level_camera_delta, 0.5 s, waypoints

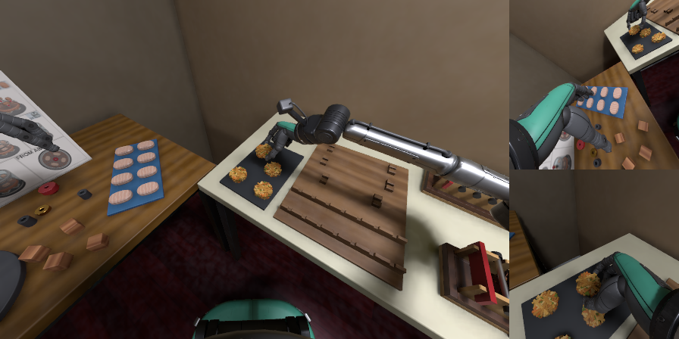R 42 352 406, -53 85 -1, -2 -1 100, 32, tips 15 14 124, 15 79 125, 6 44 67, -10 41 60, -21 40 54. L -403 204 191, 1 100 0, -41 0 -91, 96, tips 15 12 123, 21 -106 124, 4 -106 125, -13 -107 122, -28 -104 102. Base. Camera 424, 0 74 67, 100 0 0

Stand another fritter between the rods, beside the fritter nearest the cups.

R620479465498516468485t500506499i500494500m500500500r500500500l500500500 L501500500 B500500500
